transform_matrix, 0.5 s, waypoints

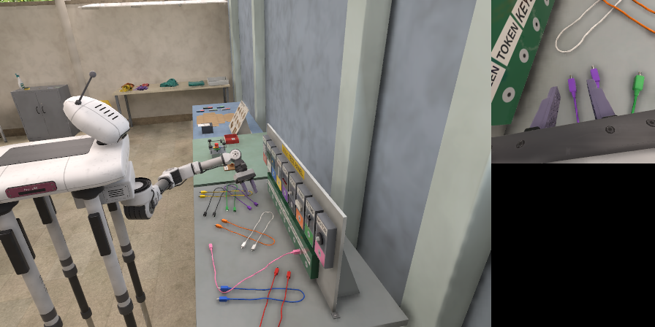R 791 163 70, 16 -69 -71, -97 -23 0, 41. Base. Camera 375 -1157 879, 26 87 -42, 95 -30 -4
matrix: 0.164 -0.973 0.163 0.791 -0.687 -0.231 -0.689 0.163 0.708 0.001 -0.706 0.070; gripper: 0.041
base: 0.000 0.000 0.000

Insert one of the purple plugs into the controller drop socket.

matrix: 0.169 -0.971 0.168 0.805 -0.686 -0.238 -0.688 0.143 0.708 0.001 -0.706 0.011; gripper: 0.025
